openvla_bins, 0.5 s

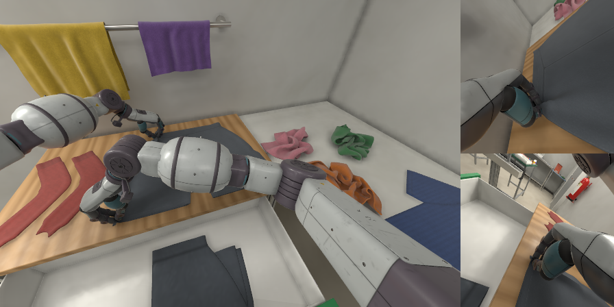R -361 199 524, -1 74 68, -97 15 -18, 0, tips 23 54 148, 29 73 153, 6 73 152. L -387 -93 847, -5 63 77, -81 43 -40, 0, tips 24 -53 148, 30 -73 152, 6 -72 151. Base. Head 0 42. Camera 672, 0 -74 -67

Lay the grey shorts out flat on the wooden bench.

132 127 129 128 128 128 0 128 131 127 128 125 127 129 126 127 131 126 130 128 128 128 0 129 125 127 127 131 127 128 131 128 128 128 128 128 128
